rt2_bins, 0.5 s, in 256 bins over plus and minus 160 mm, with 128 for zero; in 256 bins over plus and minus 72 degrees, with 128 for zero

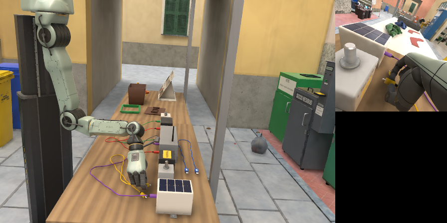R 596 181 22, 18 14 -97, 71 -70 3, 1, tips 21 41 128, 27 67 130, 8 55 75, -14 52 67. Base. Camera 1423 -450 697, -71 64 -29, 65 76 7

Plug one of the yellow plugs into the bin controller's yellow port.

0 128 128 128 128 128 128 255 128 128 128 128 128 128 128 128 129 129 128 128 128 128 128
